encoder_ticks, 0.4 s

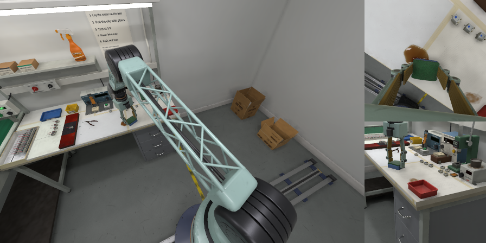R joints -17 71 62 0 47 -12, 987 288 31, 0 0 -100, 49 -87 0, 81. Torso joints 228. Camera 53 179 896, 62 -26 -74, -39 -92 0
1857,2859,2757,2046,2579,1910,81,228

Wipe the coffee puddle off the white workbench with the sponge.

1824,2876,2715,2048,2603,1940,79,228
